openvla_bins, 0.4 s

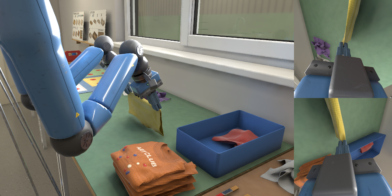R 34 29 843, 38 78 50, 77 -57 30, 2. L -84 -34 1029, 38 78 50, -77 57 -29, 2. Base. Camera 1209, 0 -95 -32

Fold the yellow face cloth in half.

144 111 134 135 129 113 4 142 112 132 136 128 114 5 128 128 128
